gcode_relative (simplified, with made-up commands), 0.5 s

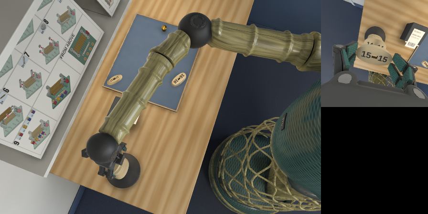R 733 302 319, 0 1 -100, -5 -100 -1, 90. Base. Camera 527 401 1369, 10 -31 -95, -95 -30 0

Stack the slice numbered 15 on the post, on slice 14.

G91 G1 X2.8 Y0.4 Z-22.1 A0.0 B0.0 C0.0 S78.4
